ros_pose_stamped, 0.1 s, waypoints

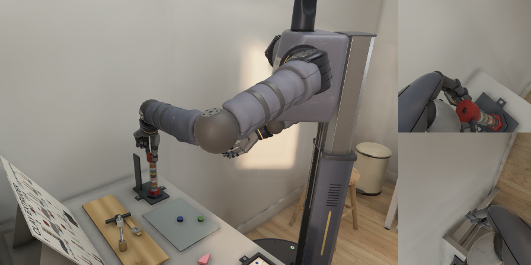R 272 -201 96, 94 32 11, 20 -25 -95, 96, tips 15 -12 123, 21 106 124, 4 106 125, -13 107 122, -28 104 102. L 529 114 168, 0 0 -100, -46 89 0, 30, tips 16 -23 125, 23 -68 125, 6 -69 125, -9 -41 57, -21 -40 52. Base. Camera 279 1027 638, 9 -92 -38, -100 -10 0
right_pose: {position: {x: 0.2721, y: -0.2010, z: 0.0956}, orientation: {x: -0.593, y: 0.303, z: -0.522, w: 0.534}}
right_gripper: {position: 0.0960}
right_thumb: {thumb_x: 0.0150, thumb_y: -0.0120, thumb_z: 0.1231}
right_index: {index_x: 0.0211, index_y: 0.1057, index_z: 0.1242}
right_middle: {middle_x: 0.0040, middle_y: 0.1063, middle_z: 0.1253}
right_ring: {ring_x: -0.0125, ring_y: 0.1067, ring_z: 0.1216}
right_little: {little_x: -0.0281, little_y: 0.1044, little_z: 0.1022}
left_pose: {position: {x: 0.5295, y: 0.1136, z: 0.1684}, orientation: {x: 0.235, y: -0.972, z: -0.001, w: 0.001}}
left_gripper: {position: 0.0302}
left_thumb: {thumb_x: 0.0158, thumb_y: -0.0231, thumb_z: 0.1245}
left_index: {index_x: 0.0234, index_y: -0.0677, index_z: 0.1254}
left_middle: {middle_x: 0.0056, middle_y: -0.0691, middle_z: 0.1253}
left_ring: {ring_x: -0.0094, ring_y: -0.0410, ring_z: 0.0572}
left_little: {little_x: -0.0210, little_y: -0.0398, little_z: 0.0523}
base: {forward: 0.0000, left: 0.0000, turn_left: 0.000}

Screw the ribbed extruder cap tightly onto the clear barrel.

right_pose: {position: {x: 0.2721, y: -0.2013, z: 0.0955}, orientation: {x: -0.592, y: 0.301, z: -0.523, w: 0.534}}
right_thumb: {thumb_x: 0.0149, thumb_y: -0.0120, thumb_z: 0.1231}
left_pose: {position: {x: 0.5296, y: 0.1130, z: 0.1686}, orientation: {x: -0.113, y: -0.994, z: -0.004, w: 0.000}}
left_gripper: {position: 0.0162}
left_thumb: {thumb_x: 0.0158, thumb_y: -0.0384, thumb_z: 0.1213}
left_index: {index_x: 0.0225, index_y: -0.0604, index_z: 0.1234}
left_middle: {middle_x: 0.0056, middle_y: -0.0621, middle_z: 0.1233}
left_ring: {ring_x: -0.0095, ring_y: -0.0412, ring_z: 0.0568}
left_little: {little_x: -0.0210, little_y: -0.0408, little_z: 0.0514}
base: {forward: 0.0003, left: 0.0000, turn_left: 0.000}
